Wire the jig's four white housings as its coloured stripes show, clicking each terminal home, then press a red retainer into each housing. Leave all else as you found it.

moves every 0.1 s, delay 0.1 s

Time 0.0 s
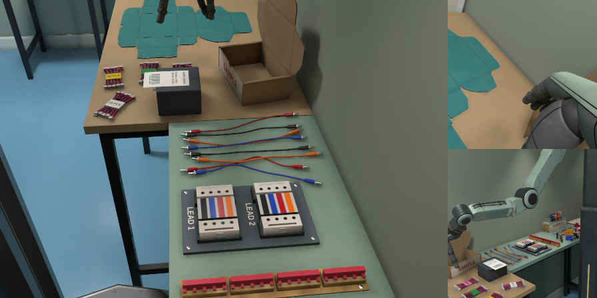C540 R470616548500600500592500538115t519487648i527625649m505626650r484626645e445551446

hold
R499500500
R497500500 B500500497
R496499501500499500500 B500500494
R496499501 B500500491
R494500502500499500500 B500500489
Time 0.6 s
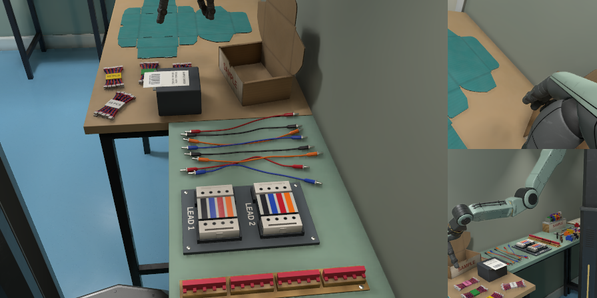C540 R471616547500600500592500538115t519487648i527625649m505626650r484626645e445551446

R491500502500499500500 B500500487
R488500503500498500500 B500500485
R485500503500497500500 B500500483
R482500504500497500500 B500500481
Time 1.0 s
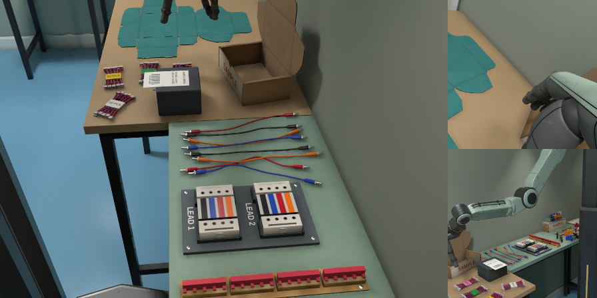C540 R474616547500600500593500536115t519487648i527625649m505626650r484626645e446551446

R481500505500497500500 B500500480
R479500506500496500500 B500500479
R476500506500496500500 B500500478
R475499507500496501500 B500500478
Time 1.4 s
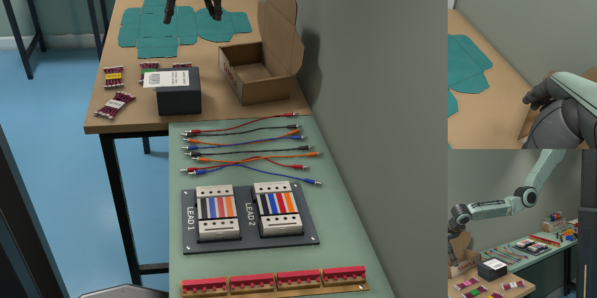C540 R476616546501600500594500535115t519487648i527625649m505626650r484626645e448550446

R474499507500496501500 B500500478
R474500507500496500500 B500500477
R474500507500495500500 B500500478
R475500507500495500500 B500500479
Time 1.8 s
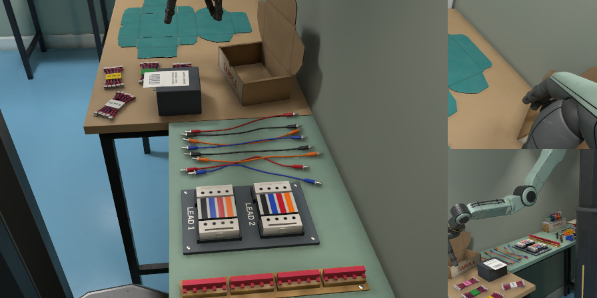C540 R476616546500600500594500535115t519487648i527625649m505626650r484626645e448548446

R474500506500496500500 B500500480
R475500506501496500500 B500500481
R477499506501496500500 B500500483
R478500506500496501500 B500500485
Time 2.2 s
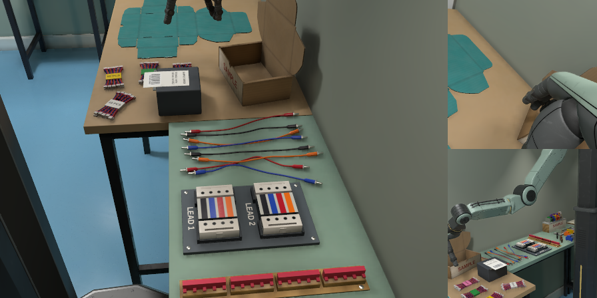C540 R476616546501600500593499535115t519487648i527625649m505626650r484626645e448547446

R480500506500497501500 B500500487
R482500505500497500500 B500500489
R484500504500497500500 B500500491
R487499503500498500500 B500500494
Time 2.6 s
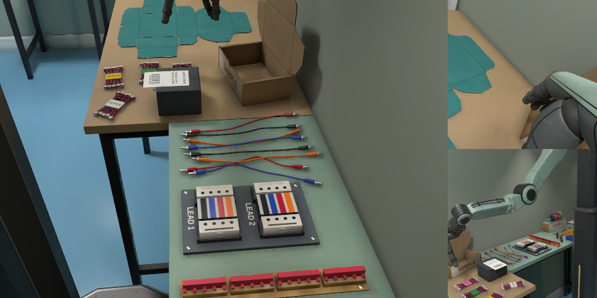C540 R474616547500600500593500536115t519487648i527625649m505626650r484626645e447546446

R490499502500498500500
R494500501
R498501501 B499500500
B497500500
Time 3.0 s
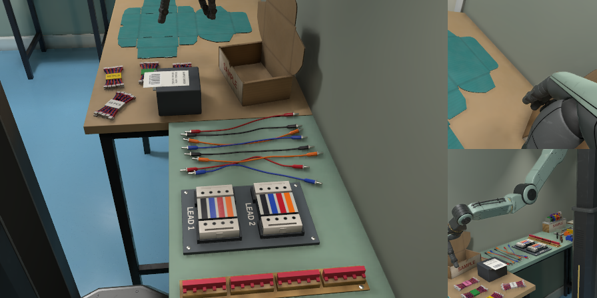C540 R471616547500600500593500538115t519487648i527625649m505626650r484626645e446546447

R502499501 B496500500
R504499501 B495500500
R506499500 B494500500
R508500500 B492500500
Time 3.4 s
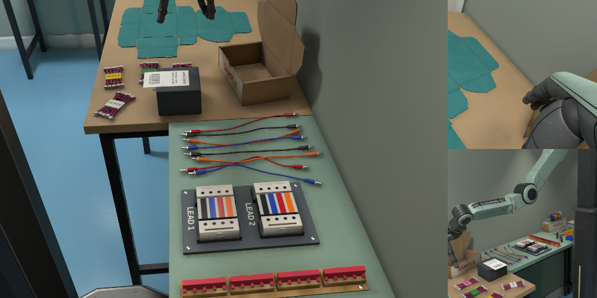C540 R471616548500600500593500538115t519487648i527625649m505626650r484626645e444545447

R509500501 B491500500
R509499501 B490500500
R510499501 B490500500
R512500501 B489500500
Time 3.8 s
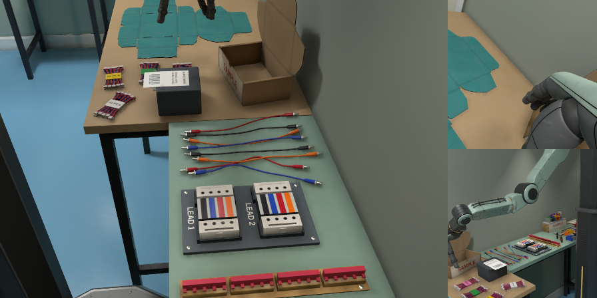C540 R471616548500600500593500538115t519487648i527625649m505626650r484626645e443545447

R513500501 B487500500
R514500500 B486500500
R513500500 B486500500
R514500501 B485500500
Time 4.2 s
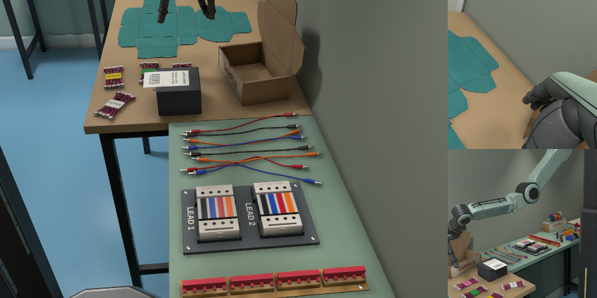C540 R471616548500600500593500538115t519487648i527625649m505626650r484626645e440544447

R516500502 B484500500
R516500501 B484500500
R516499501 B484500500
R516499501 B484500500
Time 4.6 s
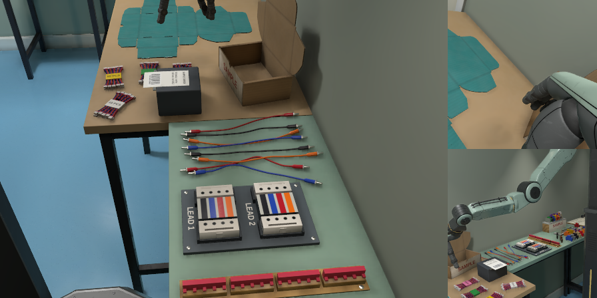C540 R471616548500600500593500538115t519487648i527625649m505626650r484626645e436543448

R516500501 B484500500
R516500501 B484500500
R516499502 B484500500
R515500501 B484500500
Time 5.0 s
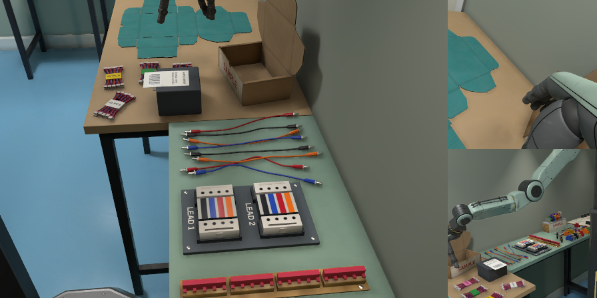C540 R471616548500600500593500538115t519487648i527625649m505626650r484626645e433541448

R515500501 B484500500
R515500501 B484500500
R515499501 B485500500
R514499501 B486500500
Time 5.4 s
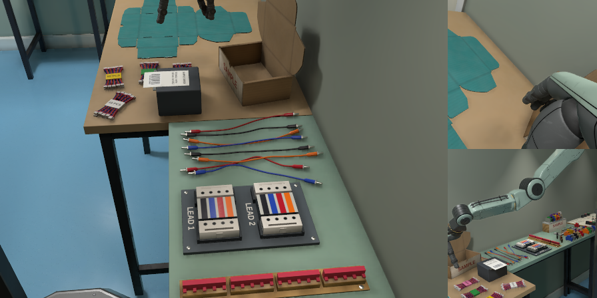C540 R470616547500600500593500538115t519487648i527625649m505626650r484626645e428537450

R513500501 B487500500
R513500501 B488500500
R512499501 B488500500
R510500501 B489500500
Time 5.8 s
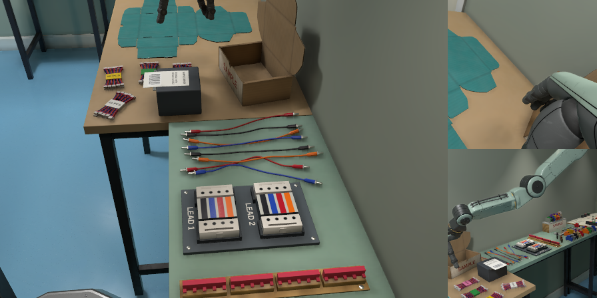C540 R471616548500600500593500538115t519487648i527625649m505626650r484626645e426535451

R509500501 B490500499
R508499501 B492500500
R508500500 B493500500
R507501500 B494500500
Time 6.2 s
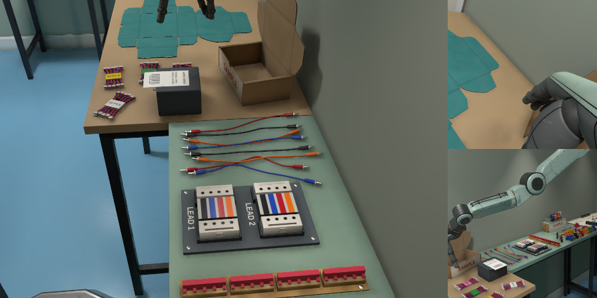C540 R470616548500600500593500538115t519487648i527625649m505626650r484626645e424531453

R505500500 B495500500
R503499500 B496500500
hold
R501500500
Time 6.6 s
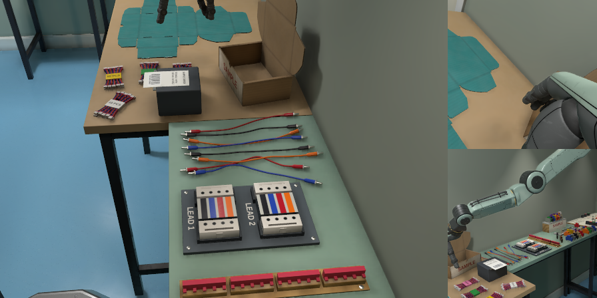C540 R470616547500600500593500538115t519487648i527625649m505626650r484626645e424530453

R501500500
hold
hold
hold
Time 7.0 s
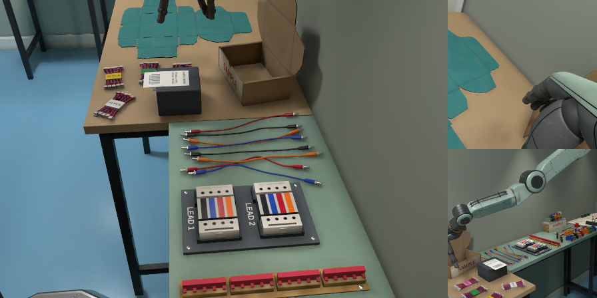C540 R471616548500600500593500538115t519487648i527625649m505626650r484626645e424530453

R500499500
Re500504498
Re499510497
Re499514495
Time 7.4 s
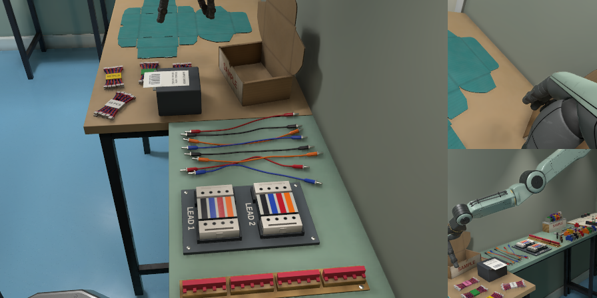C540 R471616548500600500593500538115t519487648i527625649m505626650r484626645e423532453

Re499516495
Re499518495
Re499520495
R500499500e499521496
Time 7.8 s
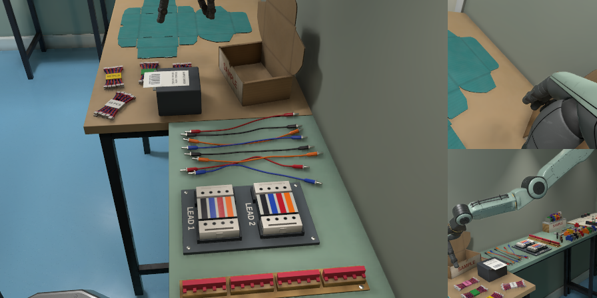C540 R471615548500600500593500538115t519487648i527625649m505626650r484626645e423537451

Re499521496
Re499522497
Re499523497
Re499523498
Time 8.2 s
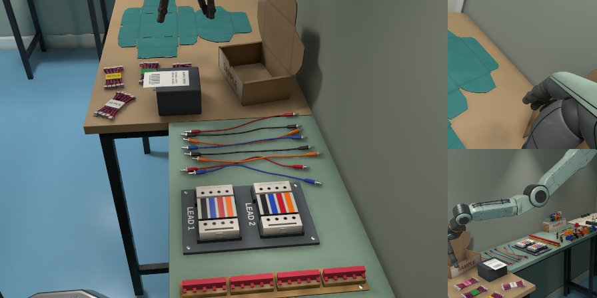C540 R471615548500600500593500538115t519487648i527625649m505626650r484626645e423547449

Re500522499
Re500521500
Re500520500
Re500519501
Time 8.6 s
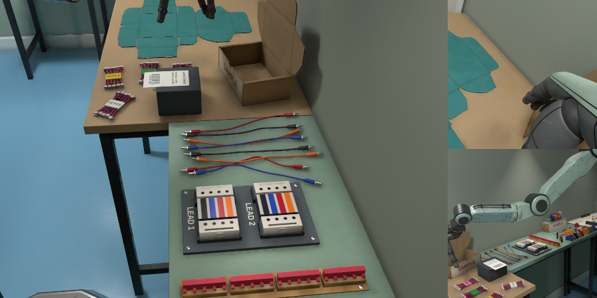C540 R471615548500600500593500538115t519487648i527625649m505626650r484626645e422557448

Re500519501
Re500519502
Re501518502
Re501516502
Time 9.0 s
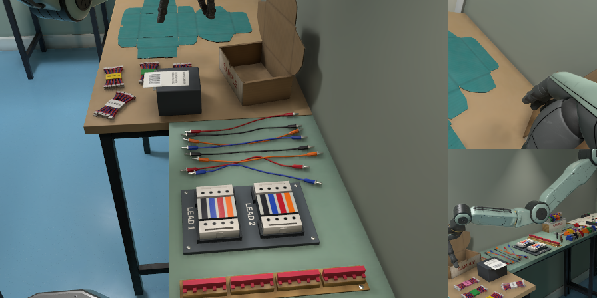C540 R471615548500600500593500538115t519487648i527625649m505626650r484626645e422566449

Re501514502
R500500500e501512502
Re500510502
Re500509502
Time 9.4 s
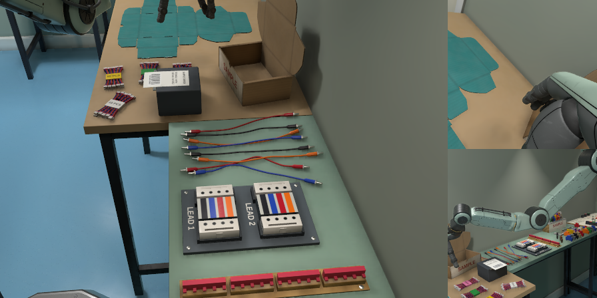C540 R471615548500600500593500538115t519487648i527625649m505626650r484626645e423574450

R500501499
Re500505501
hold
hold
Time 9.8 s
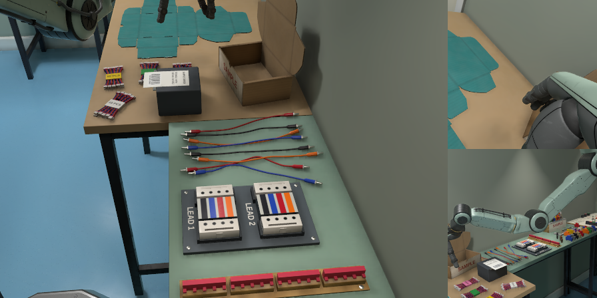C540 R471616547500600500593500538115t519487648i527625649m505626650r484626645e423577450

hold
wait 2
Ri498500500m500489500r500496501
Ri496500500m500459491r500473498
Ri494500499m501435465r501432476
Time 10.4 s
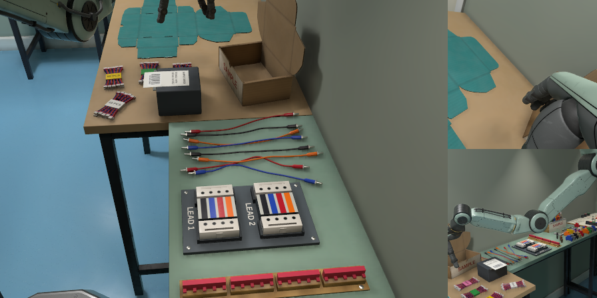C540 R471615547500600500593500538115t519487648i527625649m505624650r484626646e423576450

Ri494500499m503442446r502429446
Rm501468455r503454439
Rm501491474r502487458
R500500500m501499490
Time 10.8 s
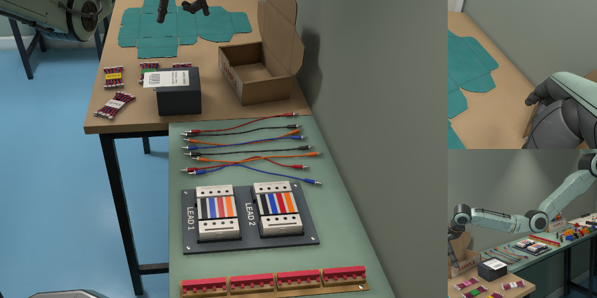C540 R471615547500600500593500538083t519487647i520625648m507554600r486549597e423576450

Rm500500495r500500495
Rr500500498
hold
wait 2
R502500493499500500500t500502501i500492502
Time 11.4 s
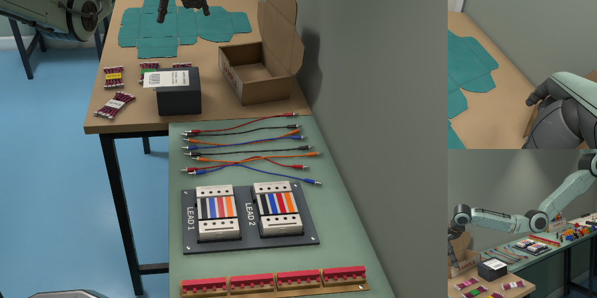C540 R471616547500600500593500538083t519487647i520625648m507553590r486548580e423576450

R505499484498500499500t500505501i500488502
R508499471496500498500t500509501i500486501
R511499460495500498500t500511501i500488500
R514499454494500498500t500510501i500489500
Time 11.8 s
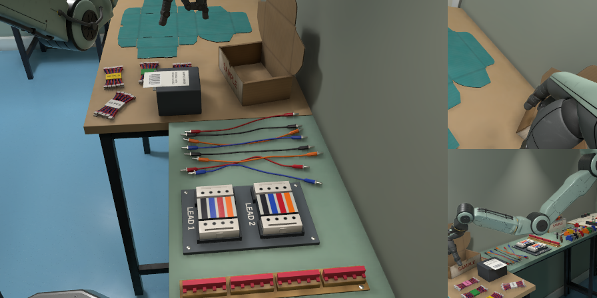C540 R473615538502600496593499538070t520493648i520611650m507553590r486548580e423584444

R515498452493500498500t500507499i500490496
R514498451492500497500t500505498i500489490
R514498450492500497500t500507499i502490485
R514498450492500498500t500508500i502491485
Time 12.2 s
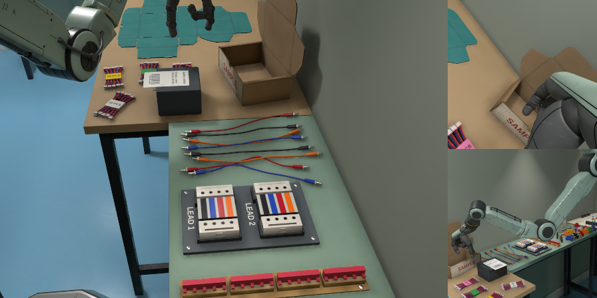C540 R480614516506599487592499538052t520503649i520596643m507553590r486548580e424594433

R514498450492501498500t500509495i502491490
R514498450492501497500t500511488i501490495
R513497450492500497500t501512482i501490499
R513497450492500497500t502511484i501490500
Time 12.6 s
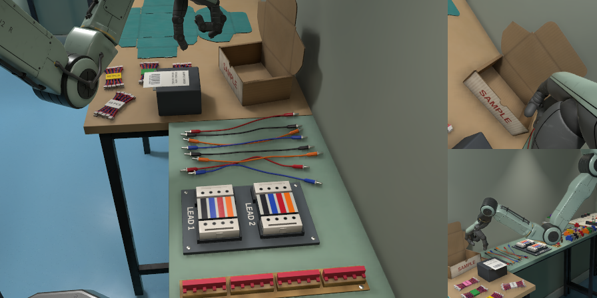C540 R485613496510597478593499538036t520514644i522586631m507553590r486548580e425599425

R513498450492500498500t502510491i501495500
R513498450492501498500t501510497i501495500
R513497450493501497500t500508499
R513497450493500497500t500506500
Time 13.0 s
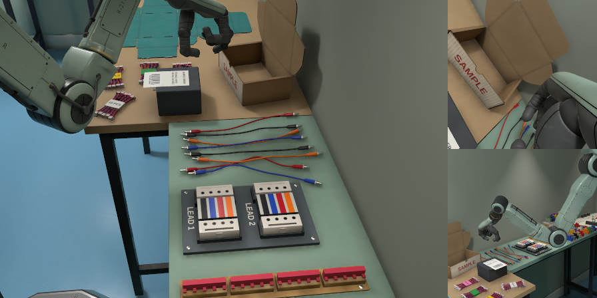C540 R492612471514593467593500538016t522529629i524576631m507553590r486548580e424606411

R513497450492500498500t500506500
R512497450492501497500t500502500
R512497451493501497500t500503500
R512497451493500498500t500499500
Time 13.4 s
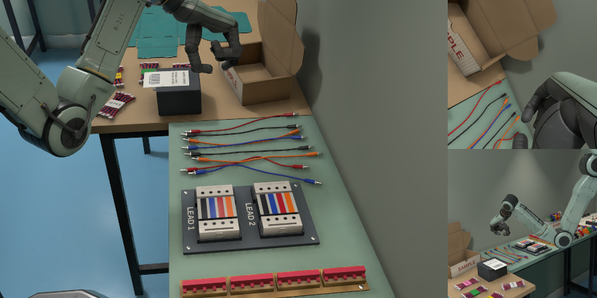C540 R497610451517589459593500538009t522536629i524575631m507553590r486548580e423610403

R512497450492500497500t500502499i500496499m500500498r500500499
R511497450492500497500t500501500i499500500m500500499r500501500
R511496450493501497500t501501499i500499499
R511496453493501497500t500501500i500502500m500500501r500500501
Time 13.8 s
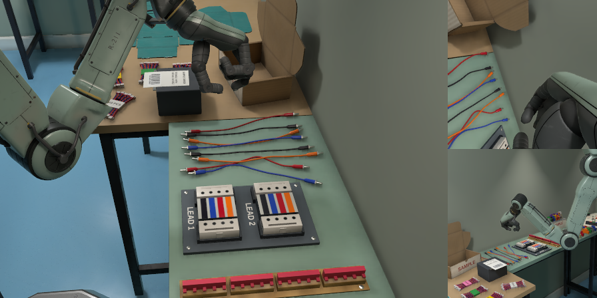C540 R503609428521584450593500538007t522537628i524573630m508553589r486548579e421613393

R510497456493500498500t500501500i500501500
R508498463494500498500
R506498471496500498500
R504498482497500499500
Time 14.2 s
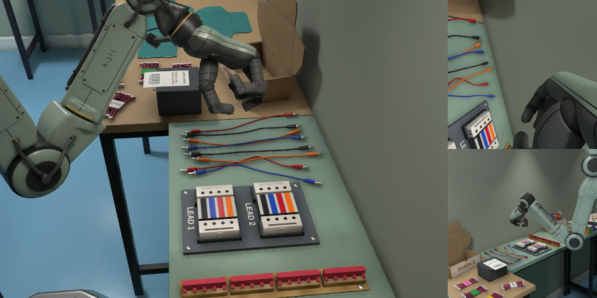C540 R507607409523578443593500538007t522538629i524575630m508553590r486548580e418615385

R502499490
R501500496
hold
hold
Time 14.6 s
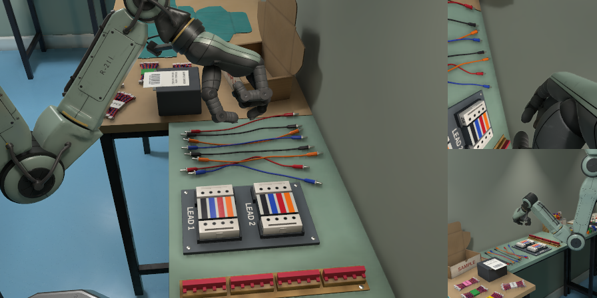C540 R508606403524577441593500538006t522538629i524575630m508553590r486548580e417615383

R503502498501496501500
R506504495503492503500
R508506492504489504500
R510508490504486505500
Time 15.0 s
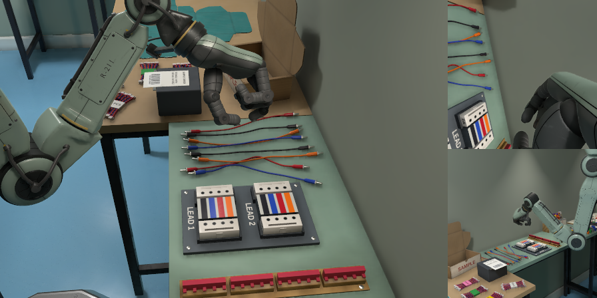C540 R510607402525578443590502543006t522538629i524575630m508553590r486548580e416615381

R511509490504485505500
R511508490505485505500
R510508490505484505500
R510509490505484504500
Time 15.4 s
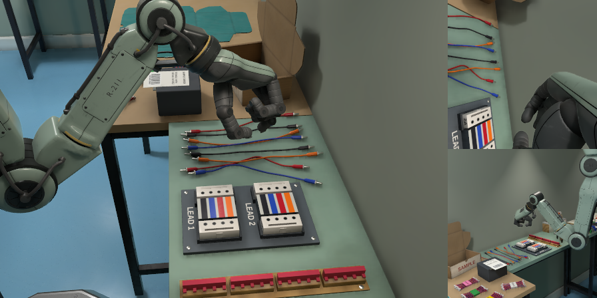C540 R515611398530584455578505562006t522538629i524575630m508553590r486548580e417616378

R510509489505485504500
R510509489505485505500
R510509489505485505500
R510509489505485504500
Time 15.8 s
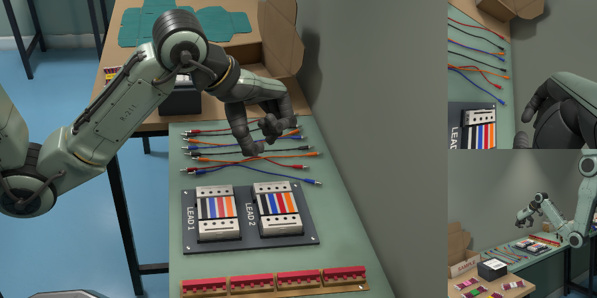C540 R520616394534590471558505582006t522538629i524575630m508553590r486548580e422615374

R509509490505485504500
R509508490505487504500
R507507492504490503500
R504504495503493502500
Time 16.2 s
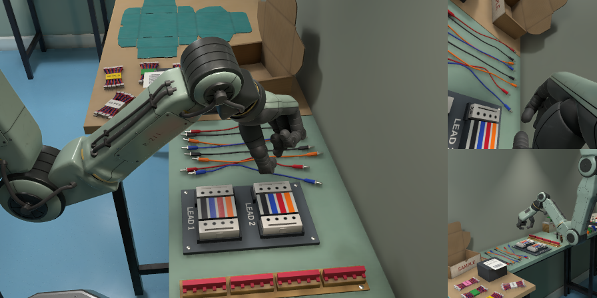C540 R524620390533593484541502591006t522538629i524575630m508553590r486548580e427614371

R501502498
hold
R500500501500500500500
hold
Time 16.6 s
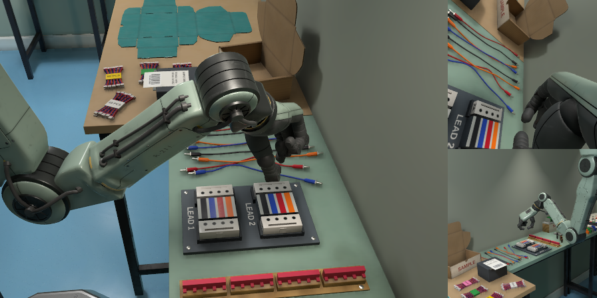C540 R525621389532594488535500594006t522538629i524575630m508553590r486548580e429613370

R500500501
R497502505500499503500
R492506511501498506500
R487510519502496510500
R482514526503494513500
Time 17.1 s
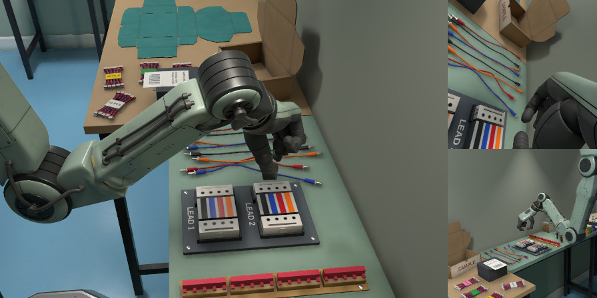C540 R523622392528595489533501594006t522538629i524575630m508553590r486548580e430613370

R480515529503494515500
R479516529503494516500
R479516529503493516500
R479516530504494516500
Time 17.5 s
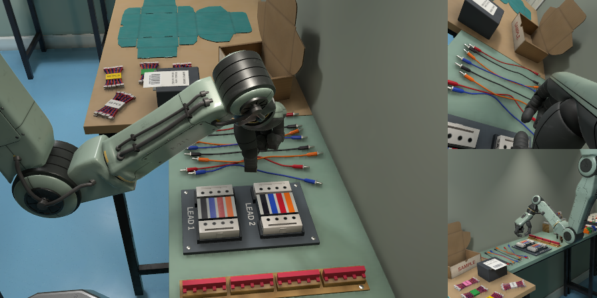C540 R512630406504600495522504597006t522538629i524575630m508553590r486548580e433612374

R479515531504494516500
R478515531504494516500
R478517531504495515500
R478519529504495514500
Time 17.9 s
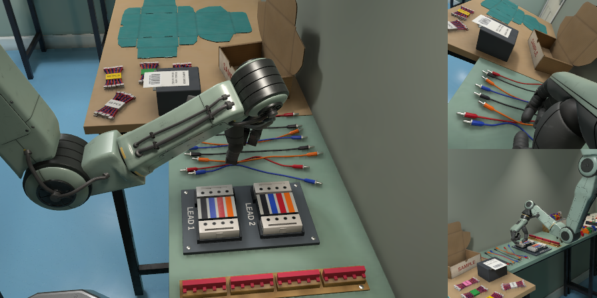C540 R502636418483599499513503599006t522538629i524575630m508553590r486548580e434612376

R483520521503496512500
R488520514503497509500
R494515507502499506500
R498509502
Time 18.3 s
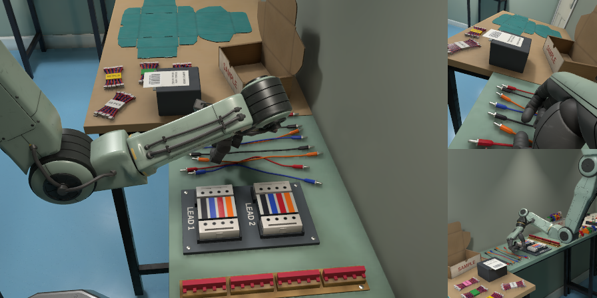C540 R494645428465594501506501600006t522538629i524575630m508553590r486548580e435611379

R500504500
R499502500500500500500
hold
hold
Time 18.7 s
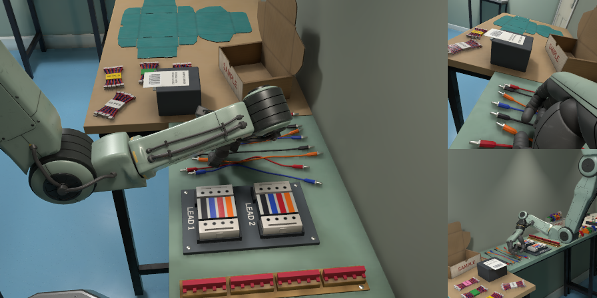C540 R493648429462593502506501600006t522538629i524575630m508553590r486548580e435611379

hold
R498500500
R496501500500499500500
R495502501
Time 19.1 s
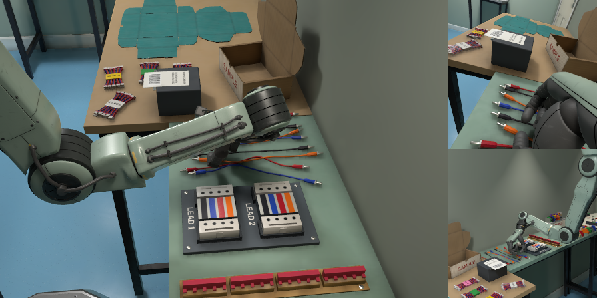C540 R492648429463593502506501600006t522538629i524575630m508553590r486548580e434611379

R495503501
R495503501501499500500
R495502501
R495502501
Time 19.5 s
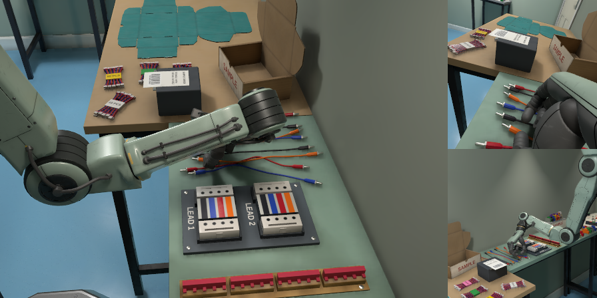C540 R490649429463593502504500600006t522538629i524575630m508553590r486548580e432612378

R495502501
R496503501
R498504501
R499505501
